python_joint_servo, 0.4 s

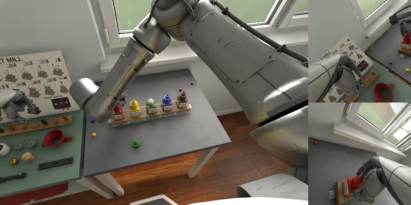R joints 103 13 -114 105 74 -80 160, 569 55 108, 0 0 -100, 73 -68 0, 42, tips 14 22 134, 26 81 136, 7 79 135, -11 44 66. L joints 92 94 -124 132 29 -32 80, 538 362 192, 0 0 -100, -98 21 0, 13, tips 15 -30 134, 17 -71 135, 7 -47 81, -11 -44 72. Torso joints 714. Base. Head -13 51. Camera 129 -14 657, 61 -14 -78, -23 -97 0
right.servo_j([1.795, 0.223, -1.996, 1.827, 1.285, -1.392, 2.785])
right.gripper.move(0.042)
right.move_thumb(0.014, 0.022, 0.134)
right.move_index(0.026, 0.081, 0.136)
right.move_middle(0.007, 0.079, 0.135)
right.move_ring(-0.011, 0.044, 0.066)
left.servo_j([1.601, 1.643, -2.165, 2.304, 0.503, -0.565, 1.399])
left.gripper.move(0.013)
left.move_thumb(0.015, -0.030, 0.134)
left.move_index(0.017, -0.071, 0.135)
left.move_middle(0.007, -0.047, 0.081)
left.move_ring(-0.011, -0.044, 0.072)
torso.move(0.714)
base.move(0.000, 0.000, 0.000)
head.move(-0.229, 0.890)

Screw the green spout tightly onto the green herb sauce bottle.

right.servo_j([1.865, 0.301, -1.957, 1.946, 1.275, -1.400, 2.733])
right.gripper.move(0.043)
right.move_thumb(0.014, 0.021, 0.134)
right.move_index(0.025, 0.080, 0.136)
right.move_middle(0.007, 0.081, 0.136)
right.move_ring(-0.011, 0.043, 0.071)
left.servo_j([1.601, 1.644, -2.165, 2.306, 0.503, -0.566, 1.400])
left.move_index(0.016, -0.071, 0.136)
